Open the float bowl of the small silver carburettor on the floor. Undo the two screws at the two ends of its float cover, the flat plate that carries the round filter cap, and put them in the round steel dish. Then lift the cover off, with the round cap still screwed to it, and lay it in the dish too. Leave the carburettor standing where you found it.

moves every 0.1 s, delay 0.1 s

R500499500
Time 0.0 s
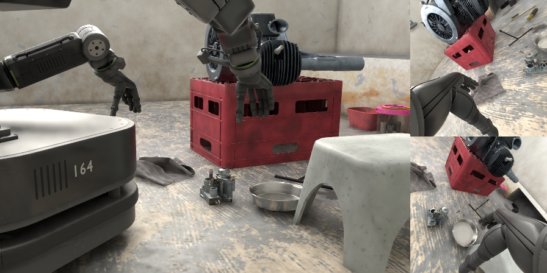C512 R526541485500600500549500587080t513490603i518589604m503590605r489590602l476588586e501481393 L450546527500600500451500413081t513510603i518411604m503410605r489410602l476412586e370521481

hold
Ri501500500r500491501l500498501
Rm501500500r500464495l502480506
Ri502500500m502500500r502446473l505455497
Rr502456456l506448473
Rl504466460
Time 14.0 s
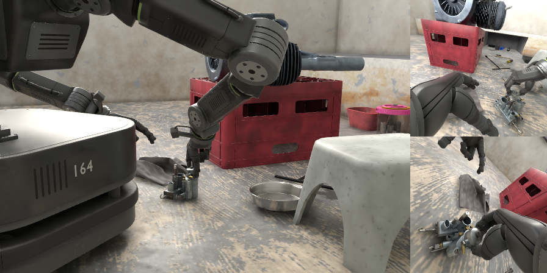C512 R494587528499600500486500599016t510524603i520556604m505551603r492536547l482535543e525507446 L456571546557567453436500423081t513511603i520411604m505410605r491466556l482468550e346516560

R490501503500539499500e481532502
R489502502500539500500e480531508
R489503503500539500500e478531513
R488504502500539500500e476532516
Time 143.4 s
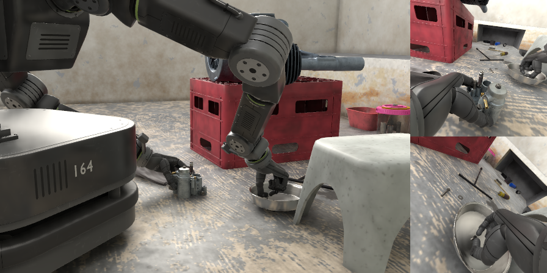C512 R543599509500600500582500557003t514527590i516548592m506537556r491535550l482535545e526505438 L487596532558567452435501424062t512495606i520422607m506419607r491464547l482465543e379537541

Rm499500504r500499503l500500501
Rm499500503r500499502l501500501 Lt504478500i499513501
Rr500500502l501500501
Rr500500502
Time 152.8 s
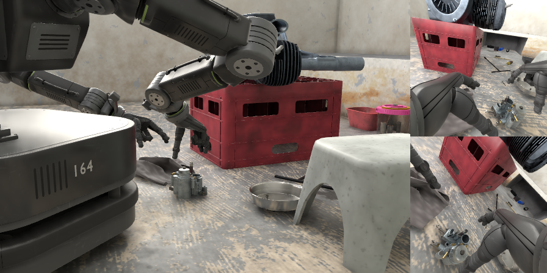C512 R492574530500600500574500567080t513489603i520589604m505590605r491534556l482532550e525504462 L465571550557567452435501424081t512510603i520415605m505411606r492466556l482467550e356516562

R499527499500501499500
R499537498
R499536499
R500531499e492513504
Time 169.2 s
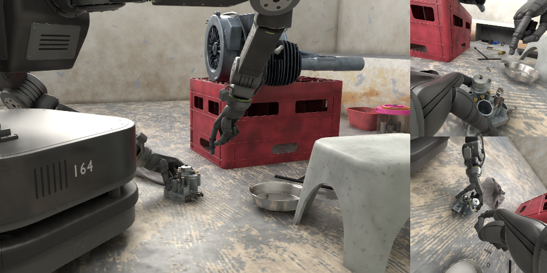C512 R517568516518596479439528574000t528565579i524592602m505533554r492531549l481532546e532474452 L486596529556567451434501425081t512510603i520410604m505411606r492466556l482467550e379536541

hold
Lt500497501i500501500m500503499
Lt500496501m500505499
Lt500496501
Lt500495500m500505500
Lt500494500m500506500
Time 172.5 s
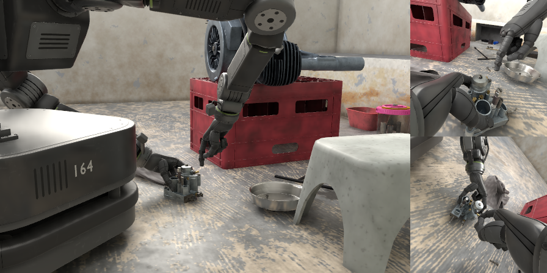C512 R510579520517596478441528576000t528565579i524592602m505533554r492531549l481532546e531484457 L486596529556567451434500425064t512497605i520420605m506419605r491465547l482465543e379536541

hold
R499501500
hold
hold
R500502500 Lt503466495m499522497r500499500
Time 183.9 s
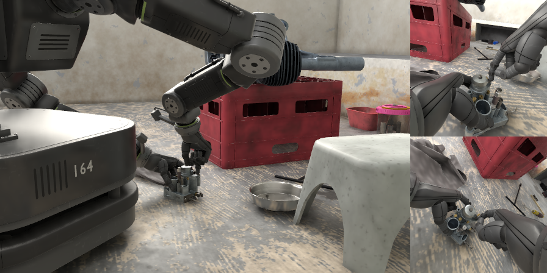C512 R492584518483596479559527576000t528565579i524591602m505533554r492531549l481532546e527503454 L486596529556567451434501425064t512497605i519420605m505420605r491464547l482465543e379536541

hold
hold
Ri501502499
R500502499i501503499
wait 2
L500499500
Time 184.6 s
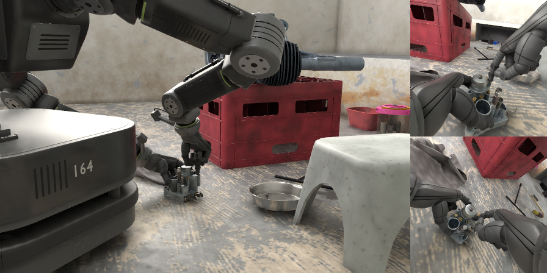C512 R492584518483596479560527576000t528565579i525592603m505533554r492531549l481532546e527503454 L486596529556567451434501425064t512497605i519420605m505420605r491464547l482465543e379536541

Ri500502499
hold
R501501499499497500500
R507501497499482500500i500504498
R515501495499465500500
R521500496499451500500e509476489
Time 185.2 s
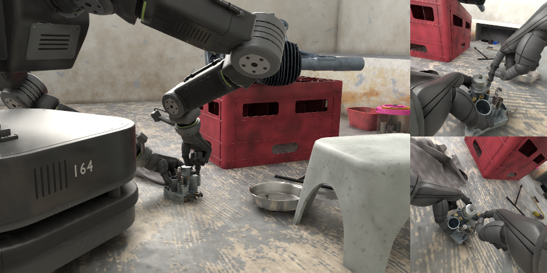C512 R492584517485596478555527579000t528565579i524592602m505533554r492531549l481532546e527503453 L486596529556567451434501425064t512497605i519420605m505420605r491464547l482465543e379536541

R524500499499446500500
R525500503499444500500
R524501506499444501500
R523501511499444500500
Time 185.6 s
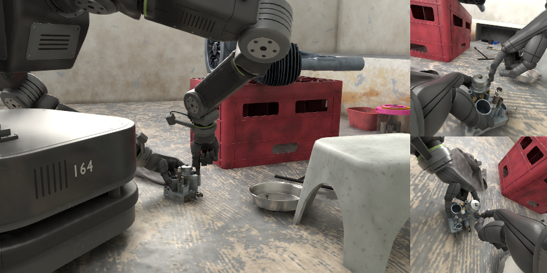C512 R500584516500596473502527596000t528565579i524592602m505533554r492531549l481532546e530495450 L486596529556567451434501425064t513496605i519420605m504419605r491464547l482465543e379536541

R521501515500444500500
R519500519500444499500
R515501521500444500500
R511500523499444499500
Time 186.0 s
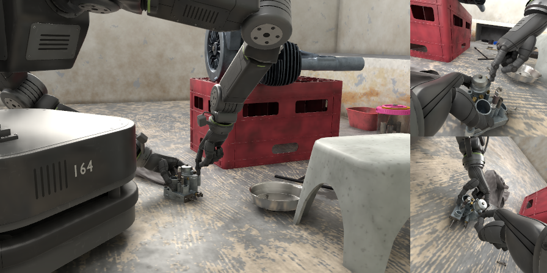C512 R508584520517596478442527577000t528565579i525592602m505533554r492531549l481532546e530490457 L486596529556567451434501425064t513496605i519420605m504419605r491464547l482465543e379536541

R507501524499444499500e487513539
R502501525500444499500i498503499e485512541
R498501526500444499500e482510542
R494501525500444499500i497503499e479510544
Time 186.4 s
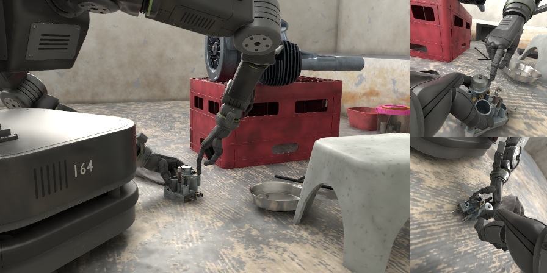C512 R511584529526596493407527526000t528565579i526592602m505533554r492531549l481532546e527493468 L486596529556567451434501425064t513496605i519420605m504419605r491464547l482465543e379536541

R490501524500444499500i497504499e477508543
R486501522500444499500i496504499e476507541 Lt501466495m501522497
R483501520500444499500e476505537
R480501517501445499500e478503533
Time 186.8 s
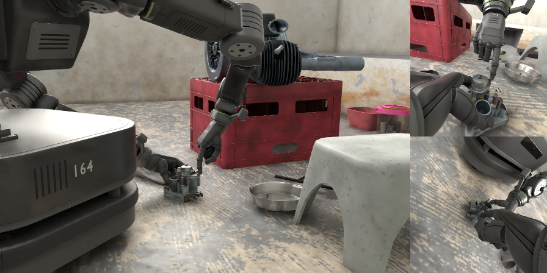C512 R509584537525596510411527463000t528565579i526591602m505533554r492531549l481532546e520496482 L486596529556567451434501425064t512496605i519420605m505419605r491464547l482465543e379537541

R479501514501448499500i496505498e480499529
R483501509501463499500e486497520
Ri495505498
hold
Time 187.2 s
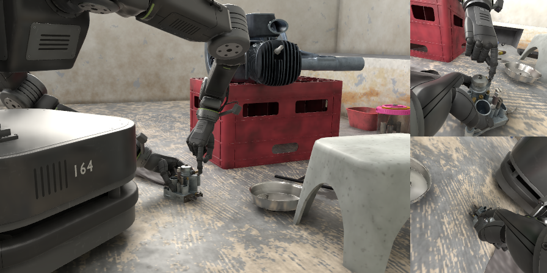C512 R503584542515596523448527419000t528565579i526592602m505533554r492531549l481532546e513496492 L486596529556567451434501425064t512496604i519420605m505419605r491464547l482465543e379537541

R497501501501499500500i494504498
hold
hold
R502496499501509500500i494504498
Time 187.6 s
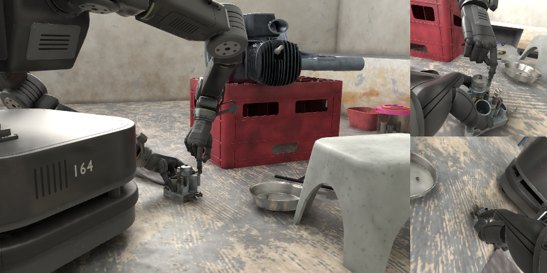C512 R502584543514596523453527416000t528565579i525593602m505533554r492531549l481532546e513495493 L486596529556567451434500425064t512496604i519420605m505419605r491464547l482465543e379536541

R506491496501519500500i496503499
R513490492501536500500i497503499
R518492487501551500500i497502499e521495472
R520496482500562500500i499499500e523495466
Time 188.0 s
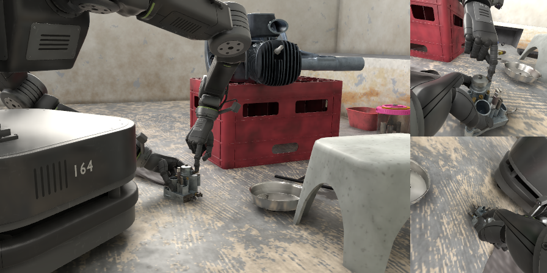C512 R504582542518596521438528426000t528565579i520596600m505533554r492531549l481532546e515494490 L486596529556567451434500425064t511496604i520420605m505419605r491464547l482465543e379536541

R518498477500566500500i504497501e525493460
R513499474500567501500i505496502e525492454
R509499472501567500500e523491453 Lt503466495i499512501
R502499471501567501500i502498501e520487453
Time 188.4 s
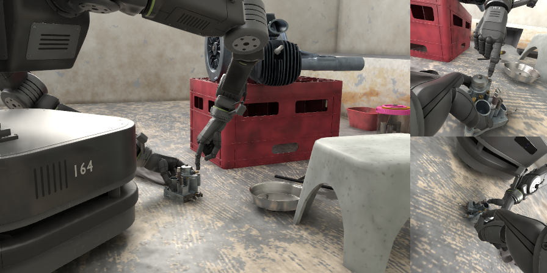C512 R510581534528596503405528488000t528565579i522594601m505533554r492531549l481532546e524492477 L486596529556567451434500425064t511496604i520420605m505419605r491464547l482465543e379536541

R497499470501567500500
R490499472501566501500
R484499474500566501500e509497460
R479499478501566502500e504513460
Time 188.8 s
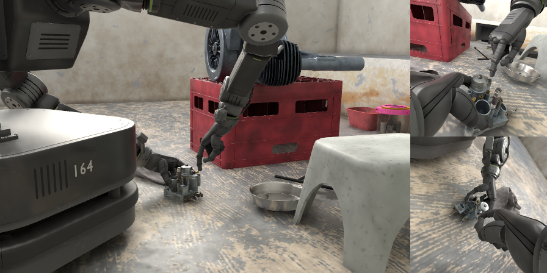C512 R510581524524596483425529559000t528565579i524592602m505533554r492531549l481532546e530487462 L486596529556567451434500425064t512496604i520420605m505419605r491464547l482465543e379536541

R476500481501567501500e501521462
R474499488501568500500
R472499493501568500500 Lt504466495
R471500500501568499500
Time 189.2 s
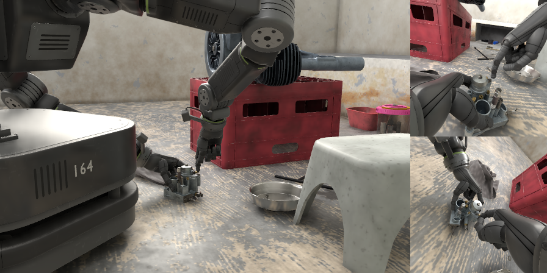C512 R502582516504596471487529595000t528565579i524592602m505533554r492531549l481532546e531492450 L486596529556567451434500425064t512496604i519420605m505419605r491464547l482465543e379536541

R473502504501564499500
R481504505501546499500
R490505503
R496506501
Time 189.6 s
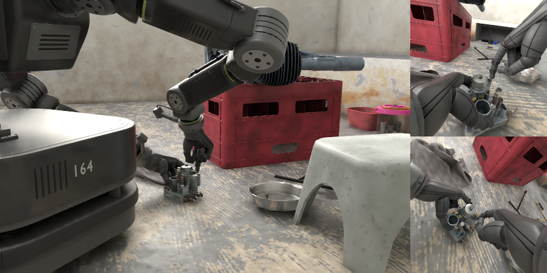C512 R492582517484596477554528579000t528565579i524592602m505533554r492531549l481532546e528502452 L486596529556567451434501425064t512496605i520420605m505419605r491464547l482465543e379536541

R499505500
R500503500500500500500
R501501501
R501501502
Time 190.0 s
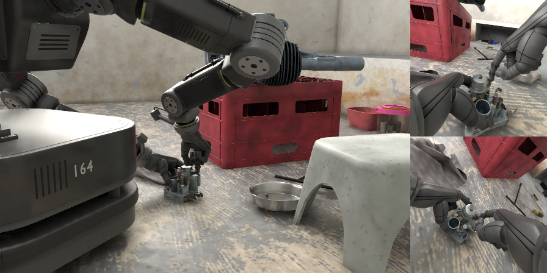C512 R492584517483596478560527575000t528565579i524592602m505533554r492531549l481532546e527503453 L486596529556567451434501425064t512496605i519420605m505419605r491464547l482465543e379536541

Ri500501500
R500502501
hold
hold
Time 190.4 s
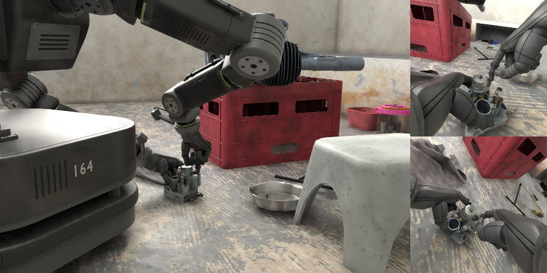C512 R492584518483596479560527576000t528565579i523591603m505533554r492531549l481532546e527504454 L486596529556567451434501425064t513496605i519420605m505419605r491464547l482465543e379536541

R500502499i501503499
Ri502503499
hold
Ri502503498
hold
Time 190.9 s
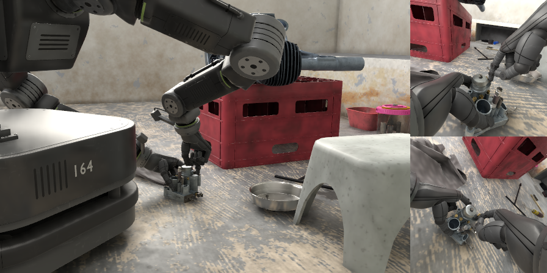C512 R492584518483596479560527576000t528565579i524592602m505533554r492531549l481532546e527504454 L486596529556567451434501425064t514496605i519420605m505419605r491464547l482465543e379536541

hold
R507501497499482500500e504490496
R515500495499463500500e508480490
R522500496499449500500e510474489 Lt501466495i500512501m499522497
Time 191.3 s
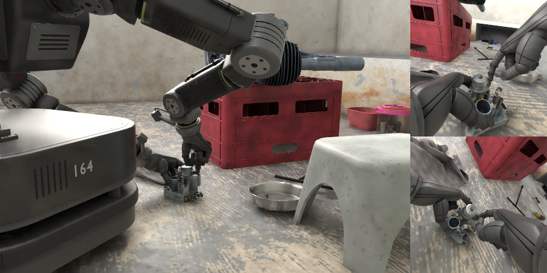C512 R493584517485596477552527581000t528565579i524592601m505533554r492531549l481532546e527503453 L486596529556567451434501425064t513496605i519420605m505419605r491464547l482465543e379536541

R524500498499445500500e508475495
R525501503500444500500i500502500
R524501506500444500500
R523501511500444500500i500501500
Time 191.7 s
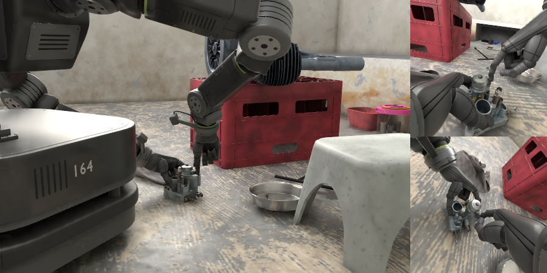C512 R501584517502596473494527596000t528565579i525592602m505533554r492531549l481532546e530495450 L486596529556567451434501425064t513496605i519420605m504419605r491464547l482465543e379536541

R522500514499444500500
R520500519499444499500
R516499522500444500500i498501500
R512498524500444500500
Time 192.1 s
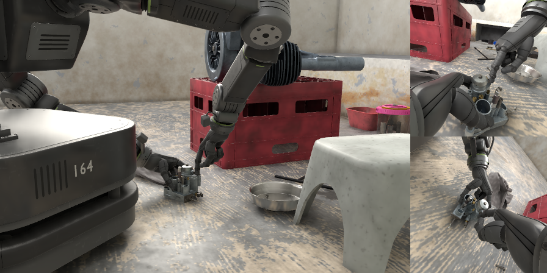C512 R508585521519596479437528572000t528565579i527593601m505533554r492531549l481532546e530490458 L486596529556567451434501425064t513496605i519420605m504419605r491464547l482465543e379536541

R508499525500444500500 Lt500467495
R503499526500444500500e485510539
R499499526501444500500i496499501e482511544
R495499526501444500500i495499501e480508543
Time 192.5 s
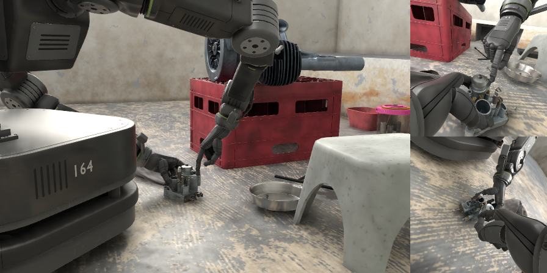C512 R511584530527596494405527518000t528565579i527595601m505533554r492531549l481532546e527494468 L486596529556567451434501425064t513496605i519420605m504419605r491464547l482465543e379536541

R492499525501444499500i495497501e478508542
R488500523500444499500i495496501e476506540
R485500520500444499500i496496501e476504537
R481500517500444499500e477501533
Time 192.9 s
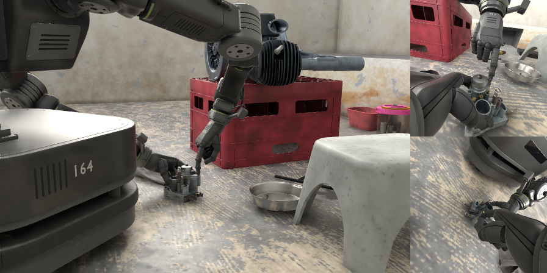C512 R508584538524596512414527456000t528565579i523594601m505533554r492531549l481532546e520496482 L486596529556567451434501425064t512496604i519420605m504419605r491464547l482465543e379536541

R480500514501447499500i499497501e480495530
R485500509501462499500e486493521
Ri500497502e492494513
Ri500496502
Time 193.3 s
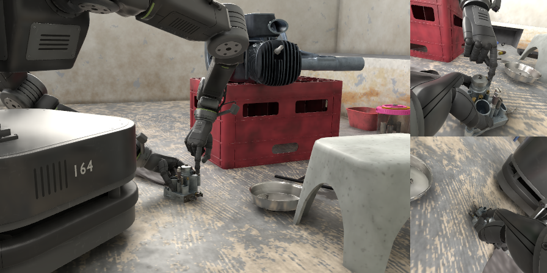C512 R502584542514596523450527418000t528565579i522594601m505533554r492531549l481532546e513495492 L486596529556567451434501425064t512496604i519420605m504419605r491464547l482465543e379537541

hold
Ri501496501
R501500501501501500500
R503496500501508500500i501495502
R507491498501517499500
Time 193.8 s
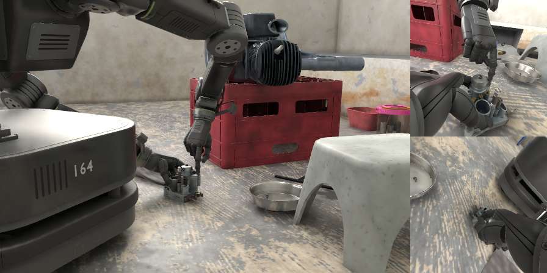C512 R502584542514596523452527417000t528565579i523594601m505533554r492531549l481532546e513495494 L486596529556567451434501425064t512496604i519420605m504419605r491464547l482465543e379536541

R514490493501535499500
R519492488501550499500e521495472
R520496481501562500500i500502499e525495465
R518498478501565500500i500503499e525493461
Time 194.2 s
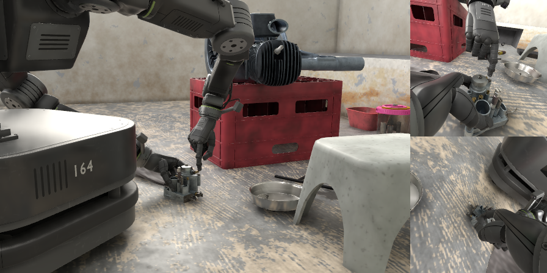C512 R506582540522596518427528438000t528565579i524589604m505533554r492531549l481532546e517493488 L486596529556567451434501425064t511496604i519420605m504419605r491464547l482465543e379536541

R513499474501567501500e525491455
R508499472500567501500i500502499e523489453
R502499471500567501500e520486454
R497499471500566501500e516485458
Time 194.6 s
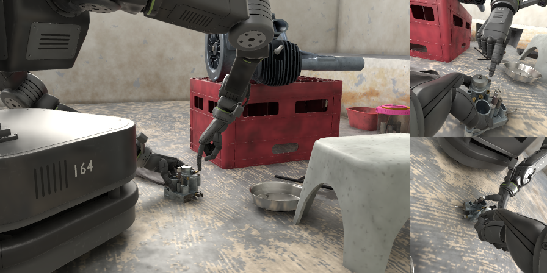C512 R511581532528596498404529507000t528565579i524592602m505533554r492531549l481532546e525490474 L486596529556567451434501425064t511496604i519420605m504419605r491464547l482465543e379536541

R490499471501566501500e513490457
R485499473501566501500e509502455
R479499478501566501500e505513457
R477498483501565501500
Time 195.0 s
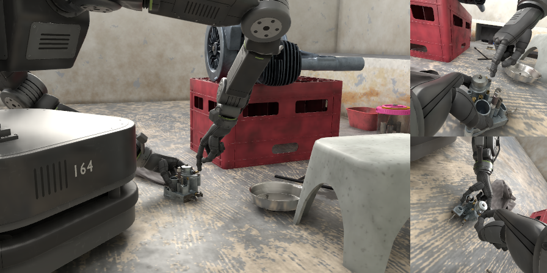C512 R509582521519596479437529572000t528565579i524592602m505533554r492531549l481532546e530487459 L486596529556567451434501425064t511496604i519420605m504419605r491464547l482465543e379536541

R475499488501566500500
R473499493501566500500
R472501499501567499500
R472502503501565499500e490530516
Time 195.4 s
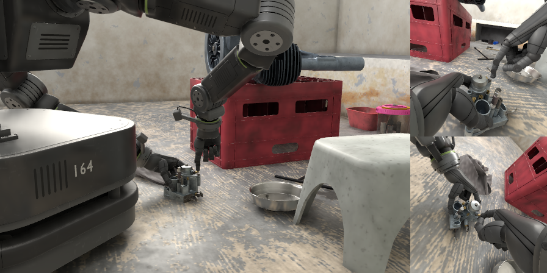C512 R500581516499596471505529596000t528565579i524592602m505533554r492531549l481532546e530494449 L486596529556567451434501425064t511496604i519420605m504419605r491464547l482465543e379536541

R479504504501548499500
R489504503501527499500
R496505502
R499505501500502500500
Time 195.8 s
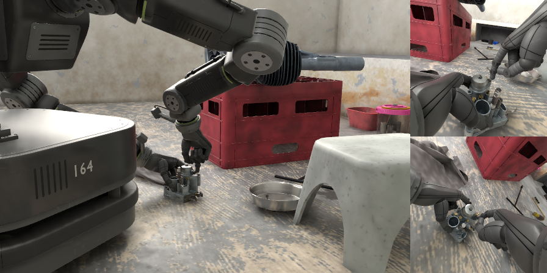C512 R492582517483596478558527576000t528565579i524592602m505533554r492531549l481532546e527502454 L486596529556567451434501425064t511496604i519420605m504419605r491464547l482465543e379536541

R500504501
R501502501
R501501502
R501501502 Lt503467495m501522497
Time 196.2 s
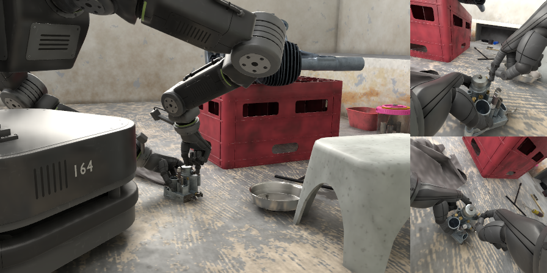C512 R492584517483596479560527575000t528565579i524592602m505533554r492531549l481532546e527503454 L486596529556567451434501425064t511496604i519420605m504419605r491464547l482465543e379536541

Ri501501500
R500502500i501502499
Ri502503499
R499502499
hold
Ri502504499
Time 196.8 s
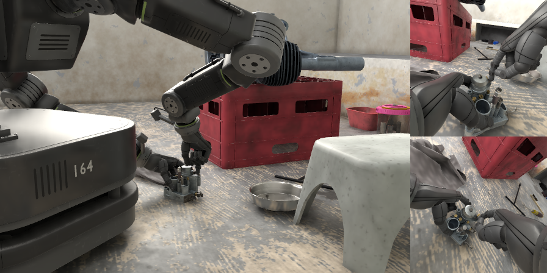C512 R492584518483596480560526575000t528565579i523591602m505533554r492531549l481532546e527503454 L486596529556567451434500425064t512496604i520420605m505419605r491464547l482465543e379536541

hold
R500502499
Ri503504498
hold
R499498500i503504498
R499495500
R499494500i502504498
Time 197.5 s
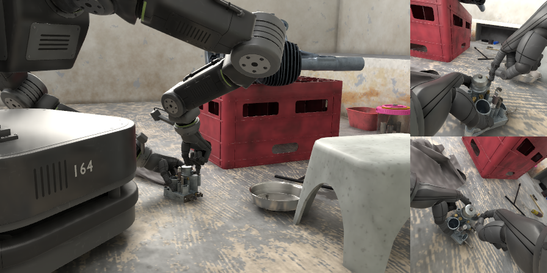C512 R492584517483596480560526575000t528565579i524592602m505533554r492531549l481532546e527503454 L486596529556567451434500425064t512496604i520420605m505419605r491464547l482465543e379536541

Ri500501499
R500497500
Ri499498501
Ri499498501
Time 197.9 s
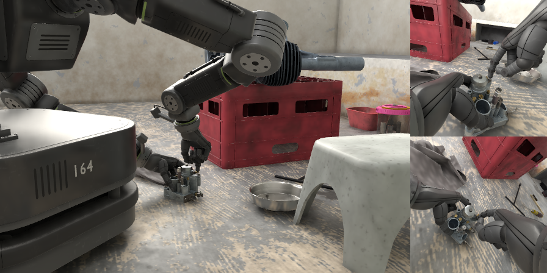C512 R492582517483596479560527575000t528565579i525595600m505533554r492531549l481532546e527502454 L486596529556567451434501425064t512496604i520420605m506419605r491464547l482465543e379536541

Ri499498501
R500500499
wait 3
R500501499
R500502499
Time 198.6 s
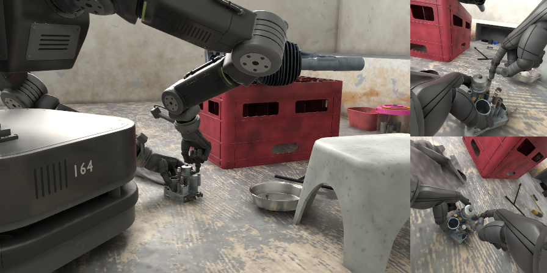C512 R492582517483596479560528575000t528565579i524593602m505533554r492531549l481532546e527502454 L486596529556567451434501425064t512496604i520420605m506419605r491464547l482465543e379536541

R500503500
R499504500
hold
hold
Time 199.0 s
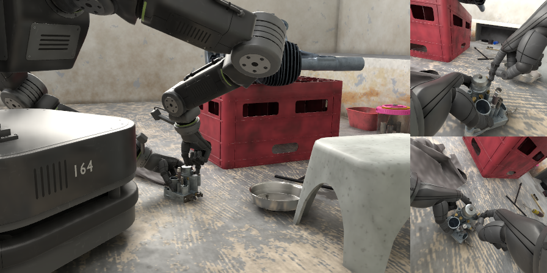C512 R492584517483596479560527575000t528565579i524593602m505533554r492531549l481532546e527503454 L486596529556567451434501425064t512496604i520420605m506419605r491464547l482465543e379536541

R500501500
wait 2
R500501500
Lt504467495
Ri500500501
R500501500
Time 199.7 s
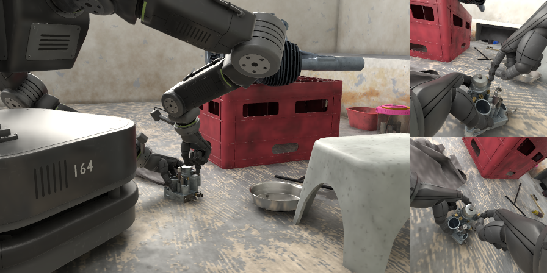C512 R492584517483596479560527576000t528565579i524592602m505533554r492531549l481532546e527503454 L486596529556567451434500425064t512496605i520420605m506419605r491464547l482465543e379536541

hold
Ri500499500
Ri500498500
Lt501467495
R500501500i501501499
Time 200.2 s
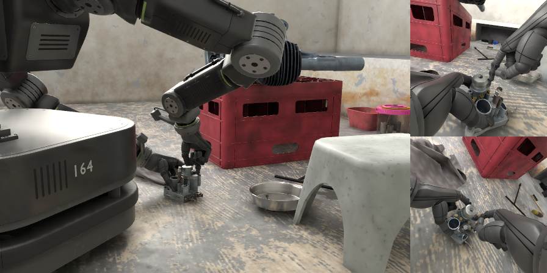C512 R492584517483596479560527576000t528565579i524592602m505533554r492531549l481532546e527503454 L486596529556567451434501425064t514496605i520420605m505419605r491464547l482465543e379536541

hold
hold
R500501501
Ri501501500
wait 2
R500501501
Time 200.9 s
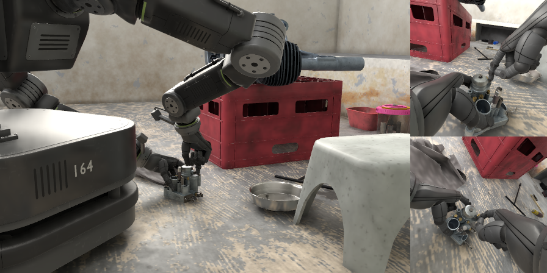C512 R492584518483596479560527576000t528565579i524591602m505533554r492531549l481532546e527503454 L486596529556567451434501425064t513496605i520420605m505419605r491464547l482465543e379536541

Ri501502499
hold
Ri501503499
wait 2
R500498500
R499496500499501500500i501503499
R497495500499506500500
